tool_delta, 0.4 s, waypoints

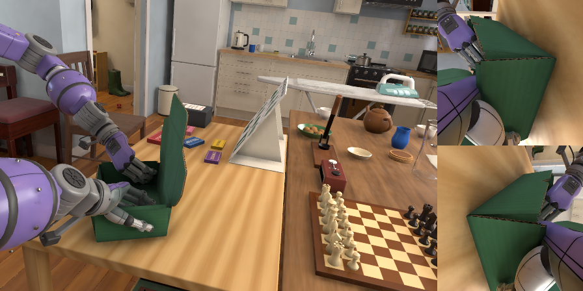R -110 416 571, 78 60 17, -27 8 96, 23, tips 16 27 124, 21 66 125, 4 65 125, -13 64 122. L -156 417 778, 73 62 27, -29 -6 95, 7, tips 14 -35 123, 21 -57 123, 4 -56 123, -12 -59 121. Base. Camera 1230, 4 36 93, 99 -11 0

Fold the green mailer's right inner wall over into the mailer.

R504502503501500507501t502501500i500502500m500502500r500500500 L501500497507500501494t504470486i499510496m500506497r500502500 B500500500
